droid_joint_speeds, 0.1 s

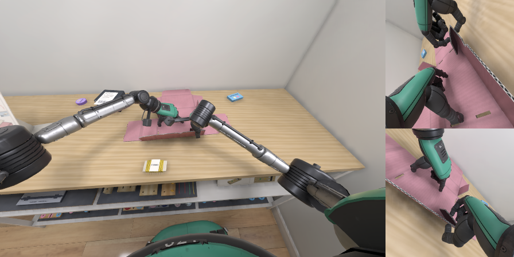R joints 38 26 -47 113 11 -94 48, 487 -88 49, 0 -10 -99, 100 -2 0, 12, tips 17 26 107, 18 61 106, 6 44 67, -10 40 60, -21 40 54. L joints 75 26 -84 68 95 -47 -57, 588 25 13, 24 3 -97, -8 100 1, 71, tips 16 11 122, 15 -106 124, 6 -44 74, -10 -40 66, -21 -39 60. Torso joints 283. Base. Head -8 43. Camera 114 -12 487, 66 -11 -74, -14 -99 1

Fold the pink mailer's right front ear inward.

[-0.01, -0.01, -0.02, 0.00, -0.02, 0.01, 0.01, 0.93, 0.005, 0.011, 0.000, 0.007, -0.018, 0.004, 0.000, 0.000, 0.000, 0.001, 0.005, -0.011, -0.004, 0.008, -0.011, 0.00, 0.00, 0.00, 0.00, 0.00, 0.00, 0.00, 0.42, 0.000, 0.000, 0.000, -0.011, 0.009, 0.000, 0.000, 0.000, 0.000, 0.000, 0.000, 0.000, 0.000, 0.000, 0.000, 0.000, 0.000, 0.000, 0.00, 0.00, 0.00]
